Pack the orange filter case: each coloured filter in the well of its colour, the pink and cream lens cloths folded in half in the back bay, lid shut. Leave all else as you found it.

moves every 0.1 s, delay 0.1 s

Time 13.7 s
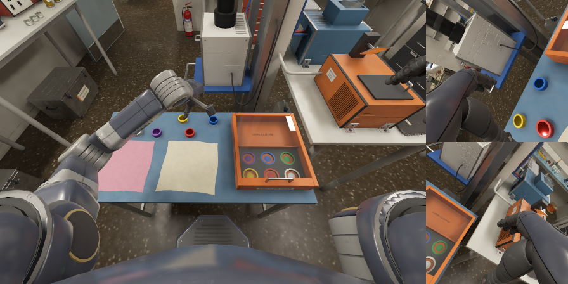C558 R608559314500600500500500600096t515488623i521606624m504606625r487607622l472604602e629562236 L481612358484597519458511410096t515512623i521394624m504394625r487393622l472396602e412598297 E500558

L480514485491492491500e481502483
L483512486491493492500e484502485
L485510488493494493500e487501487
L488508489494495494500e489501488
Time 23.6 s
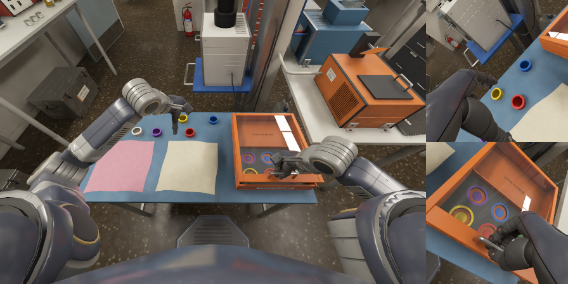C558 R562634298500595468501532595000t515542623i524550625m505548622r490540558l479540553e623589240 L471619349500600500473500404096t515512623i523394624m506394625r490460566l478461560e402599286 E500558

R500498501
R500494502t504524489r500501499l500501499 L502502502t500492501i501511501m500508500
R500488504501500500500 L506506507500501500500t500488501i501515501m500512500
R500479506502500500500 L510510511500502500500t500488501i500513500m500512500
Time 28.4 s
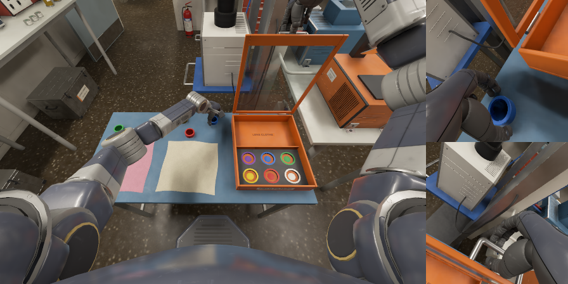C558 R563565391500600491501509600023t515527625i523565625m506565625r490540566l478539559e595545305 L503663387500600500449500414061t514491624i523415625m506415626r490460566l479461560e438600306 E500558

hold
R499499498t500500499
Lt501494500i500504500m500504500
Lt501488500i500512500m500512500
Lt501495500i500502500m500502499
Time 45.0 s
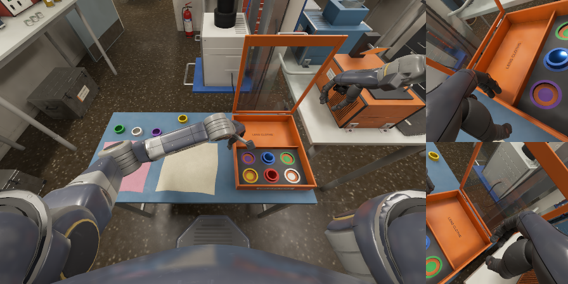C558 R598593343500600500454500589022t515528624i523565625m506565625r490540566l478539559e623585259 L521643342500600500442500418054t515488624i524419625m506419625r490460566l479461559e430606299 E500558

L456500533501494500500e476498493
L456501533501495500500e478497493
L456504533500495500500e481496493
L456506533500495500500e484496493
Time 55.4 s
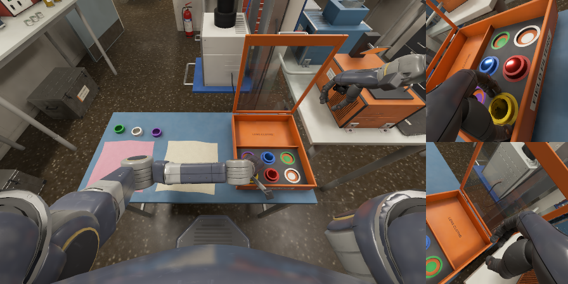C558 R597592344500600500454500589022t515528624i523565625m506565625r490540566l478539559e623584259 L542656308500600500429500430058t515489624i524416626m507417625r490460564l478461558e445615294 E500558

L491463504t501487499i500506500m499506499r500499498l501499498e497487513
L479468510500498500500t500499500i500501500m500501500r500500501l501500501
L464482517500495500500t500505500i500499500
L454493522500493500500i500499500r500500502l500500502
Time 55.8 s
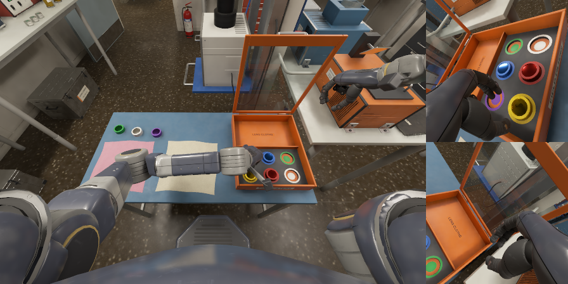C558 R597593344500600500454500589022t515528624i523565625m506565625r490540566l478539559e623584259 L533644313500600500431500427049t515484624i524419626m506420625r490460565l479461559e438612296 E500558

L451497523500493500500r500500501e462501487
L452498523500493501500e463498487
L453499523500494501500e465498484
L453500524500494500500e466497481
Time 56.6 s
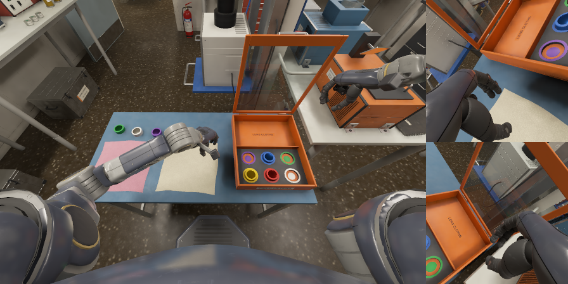C558 R598592344500600500454500589022t515528624i523565625m506565625r490540566l478539559e623585259 L495644333500600500447500415053t515487624i524419626m507419625r490460566l479461559e411612282 E500558

L453506524500492500500e479493483
L453505523500493500500e482493485
L452505523500493500500e484493486
L452505524500493500500e486493488
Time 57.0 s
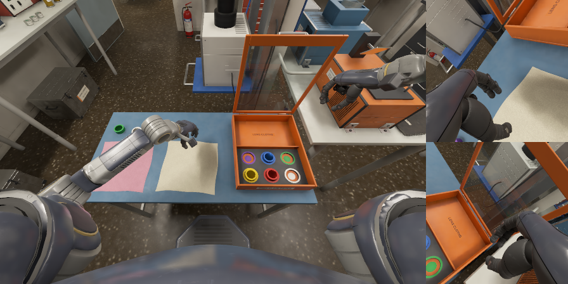C558 R598592344500600500454500589022t515528624i523565625m506565625r490540566l478539559e623584259 L472647345500600500458500409053t515487624i524419626m507419625r490460566l479461559e400608272 E500558

L453505524500493500500e489493491
L453505523500493500500e490493493
L453505523501493500500e491492495
L453505523501493500500
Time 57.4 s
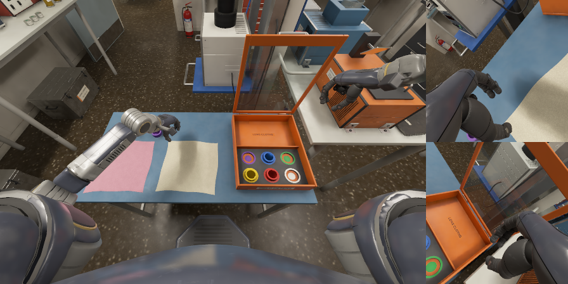C558 R598592344500600500454500589022t515528624i523565625m506565625r490540566l478539559e623584259 L451649356500600500468500405053t515487624i524419626m507419625r490460566l479461559e395605268 E500558

L453505523500493500500
L457505521500494501500
L465504517500495501500
L477502511501496500500
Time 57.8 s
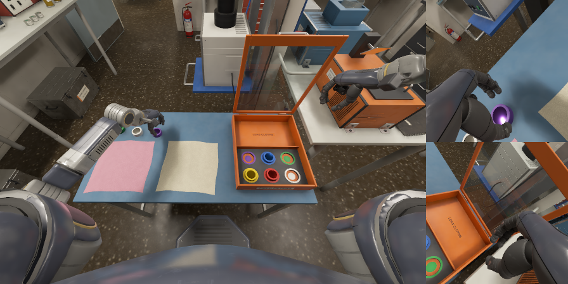C558 R598592343500600500454500589022t515528624i523565625m506565625r490540566l478539559e623585259 L433652365500600499477499403053t515487624i524419626m507419625r490460566l479461559e394603269 E500558

L490500504
hold
hold
hold
hold
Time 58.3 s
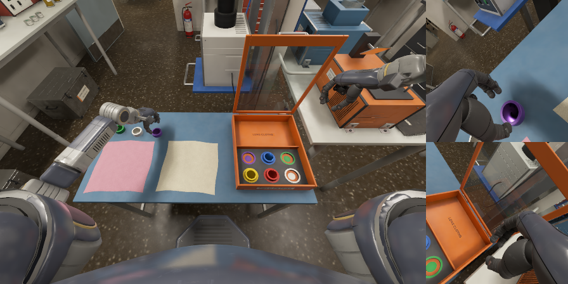C558 R598592343500600500454500589022t515528624i523565625m506565625r490540566l478539559e623585259 L430652367500600500478500402053t515487624i524419626m507419625r490460566l479461559e394603269 E500558

hold
L501500499
hold
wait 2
L500505499t500505500i500496500m500496500e500499502
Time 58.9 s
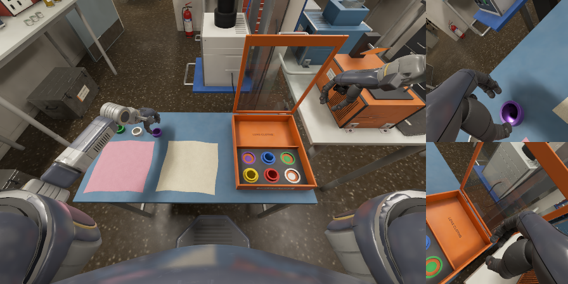C558 R598592343500600500454500589022t515528624i523565625m506565625r490540566l478539559e623585259 L430652367500600500478500402053t515487624i524419626m507419625r490460566l479461559e394603269 E500558

L500512500
L500518500
L500520500
L500518500
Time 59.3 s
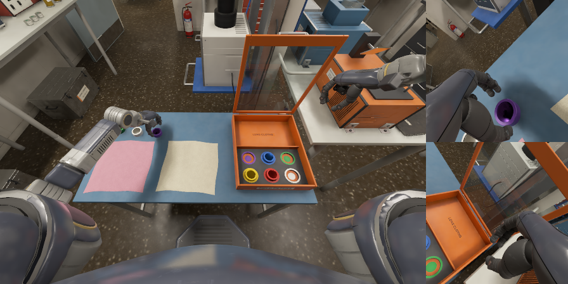C558 R598592343500600500454500589022t515528624i523565625m506565625r490540566l478539559e623584259 L430659367500600500478500402061t515492624i524415626m507415625r490460566l479461559e395605269 E500558

L500514500
L500507499
hold
hold
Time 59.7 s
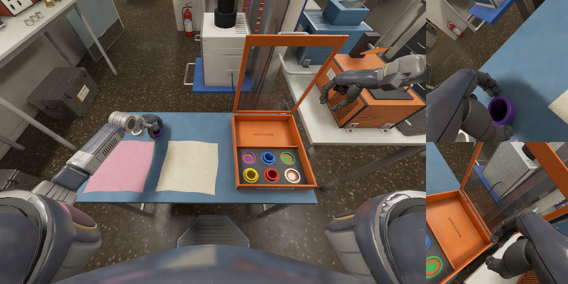C558 R598592343500600500454500589022t515528624i523565625m506565625r490540566l478539559e623585259 L431663367500600500478500402061t515492624i524415626m507415625r490460566l479461559e397606269 E500558

hold
hold
hold
L499499500
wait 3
Lt500490500i500508500m500508500
Lt500497500i500501500m500501500
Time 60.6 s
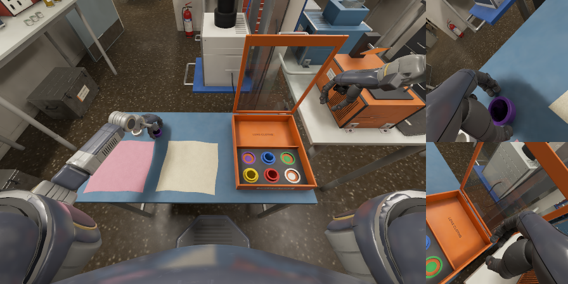C558 R598592343500600500454500589022t515528624i523565625m506565625r490540566l478539559e623585259 L431663367500600500478500402061t515492624i524415626m507415625r490460566l479461559e397606269 E500558

Lt500492500i500502500m500503500r500500499l500500499
Lt500488499i500505499m499505499r500500497l500500497
Lt501484498i499508499m499508499l501500497
Lr500500497
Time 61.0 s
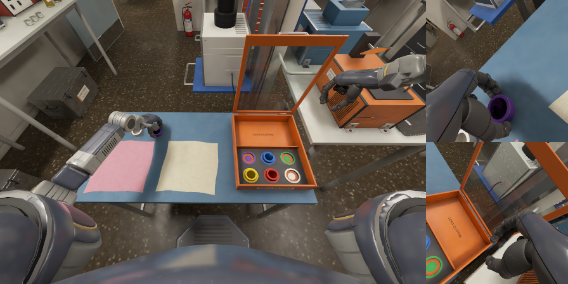C558 R598592343500600500454500589022t515528624i523565625m506565625r490540566l478539559e623585259 L431663367500600500478500402048t515483624i524420625m506420625r490460565l478461558e397606269 E500558

Lt501488498i500507500m500509499r500500497l501499498
Lt500488498l501500498
L500494499i500507499r500500497l500500498
L500483498t500487498l500500498
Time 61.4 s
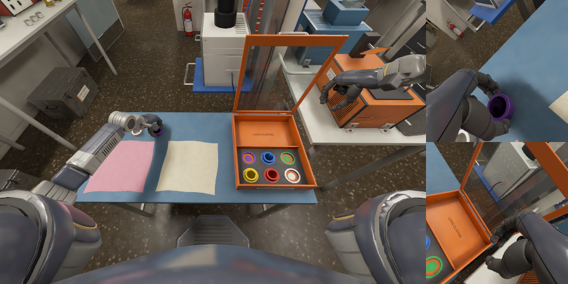C558 R598592343500600500454500589022t515528624i523565625m506565625r490540566l478539559e623584259 L431663367500600500478500402043t516481624i524423626m506422625r490460561l479460555e396606269 E500558

L506476496500502500500r500499497l500500498e493490504
L518476493500504500500
L533481488500506500500r500499498l500499498
L544487485500509500500
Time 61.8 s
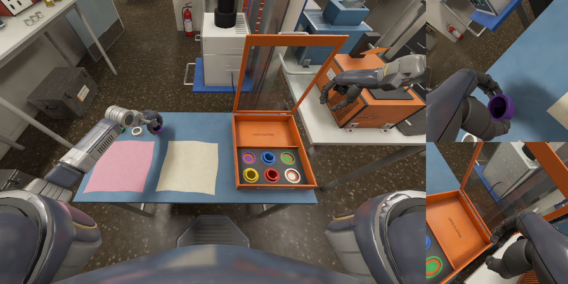C558 R598592343500600500454500589022t515528624i523565625m506565625r490540566l478539559e623584259 L436654365500600500474500403043t515481624i524423625m506422625r490459558l479460553e395603270 E500558

L550491483500510500500e506501510
L551492482499510500500r499499499l500499499e507500513
L551492482500510500500e509501515
L551493481500511499500
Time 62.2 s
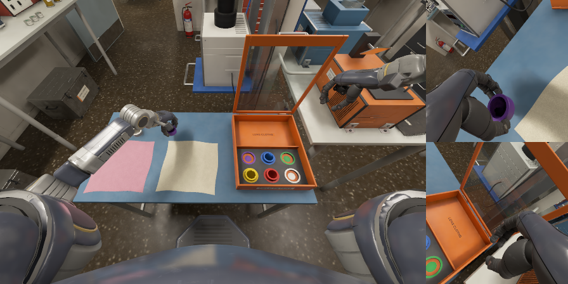C558 R598593343500600500454500589022t515528624i523565625m506565625r490540566l478539559e623585259 L458650358500600500460500408043t515481624i524423625m506422625r490458557l478459551e398604274 E500558

L550493481500511499500r500498499
L550492482500510500500
L551491483500510500500e517498525
L551492482500510500500e519497526
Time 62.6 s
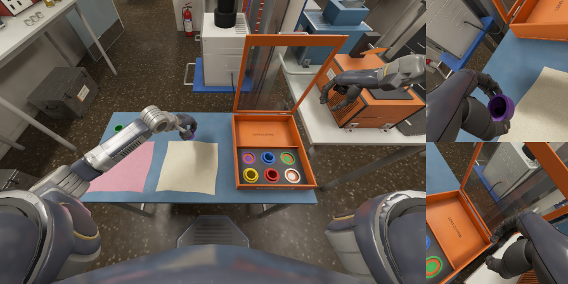C558 R598592343500600500454500589022t515528624i523565625m506565625r490540566l478539559e623584259 L480647350500600500446500416043t515481624i524423625m506422625r490457556l478458551e404605283 E500558

L550492482500511500500e521497525
L550492482500513499500e523496525
L550494482500513499500e526495525
L550495482500510499500e531497524
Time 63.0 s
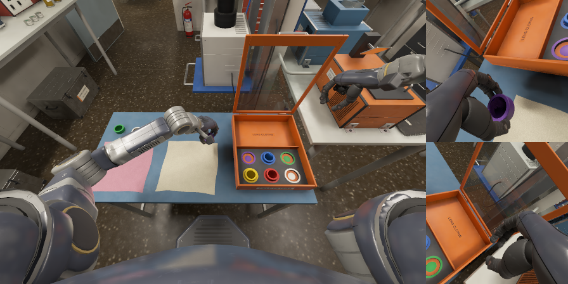C558 R598592343500600500454500589022t515528624i523565625m506565625r490540566l478539559e623584259 L500644344500600500434500425043t515481624i524423625m506422625r490457556l478458551e412604291 E500558

L550496482500508500500e534497522
L550498482500508500500e537496521
L550499482501509499500e537495518
L550499482501510499500
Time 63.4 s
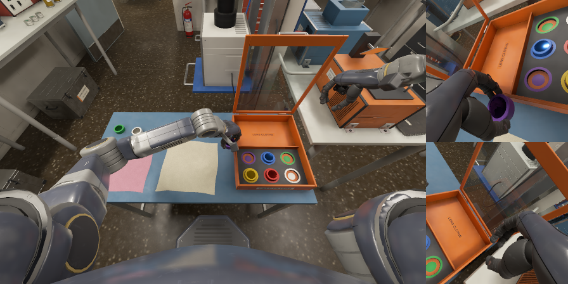C558 R598593343500600500454500589022t515528624i523565625m506565625r490540566l478539559e623584259 L525643335499600499423499437043t515481624i524423625m506422625r490457556l478458551e430601303 E500558

L542504484500509499500
L529516488500506499500
L515522494500503499500
L505523497
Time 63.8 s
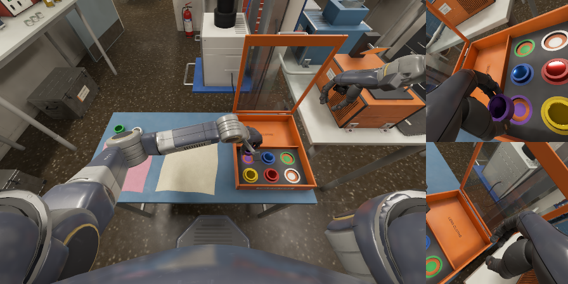C558 R597593343500600500454500589022t515528624i523565625m506565625r490540566l478539559e623585259 L541647329500600500416500446043t515481624i524423625m506422625r490457556l478458551e441602305 E500558

L500516499
L498507499
hold
hold
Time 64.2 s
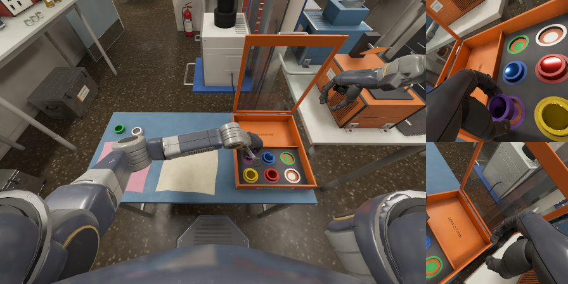C558 R597593343500600500454500589022t515528624i523565625m506565625r490540566l478539559e623584259 L542653329500600499416500446043t515481624i524423625m506422625r490457556l478458551e442604304 E500558

hold
L499505496e501499501
L500510494
L499511496
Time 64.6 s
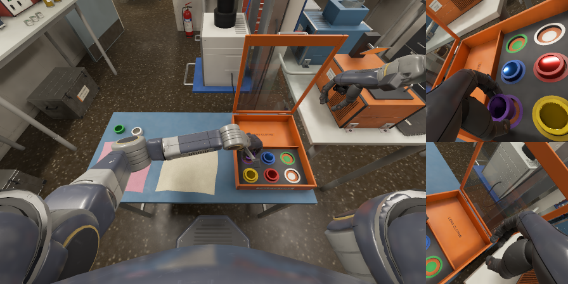C558 R597593343500600500454500589022t515528624i523565625m506565625r490540566l478539559e623585259 L542655328500600500416500446043t515481624i524423625m506422625r490457556l478458551e442605303 E500558

L499511498
L499508500
L499505499
L499503498
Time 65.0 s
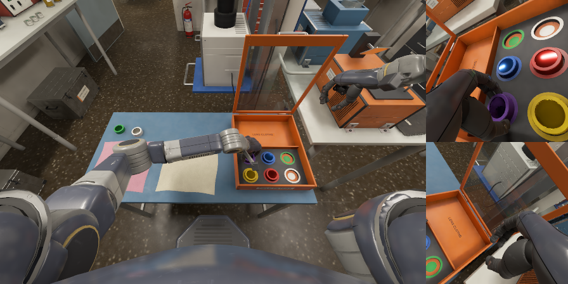C558 R597593343500600500454500589022t515528624i523565625m506565625r490540566l478539559e623584259 L542659328500600500416500446043t515481624i524423625m506422625r490457556l478458551e442606302 E500558

hold
hold
L499499499
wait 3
Lt501492499i499503500m501505499
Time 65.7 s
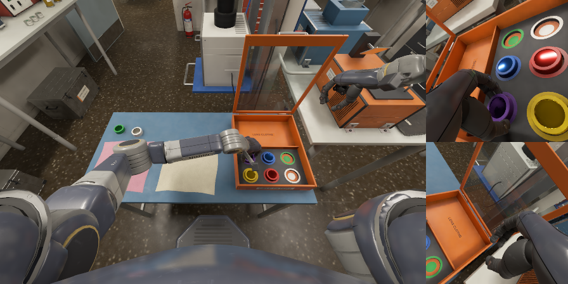C558 R597593343500600500454500589022t515528624i523565625m506565625r490540566l478539559e623585259 L542659328500600500416500446043t515481624i524423625m506422625r490457556l478458551e442606302 E500558

Lt500499500i500501500m500501500
Lt500501500i500499500m500499500
Lt500502500i500498500m500498500
Lt500503500i500496500m500496500
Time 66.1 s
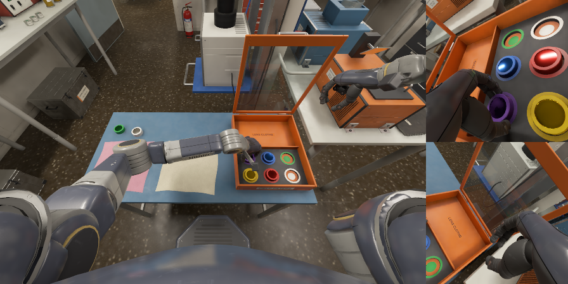C558 R597593343500600500454500589022t515528624i523565625m506565625r490540566l478539559e623584259 L542659328500600500416500446047t515483624i524422625m506421626r490457556l478458551e442606302 E500558

Lt500504500i500496500
Li500498500
Lm499500500
L499495499t500501500i500501500
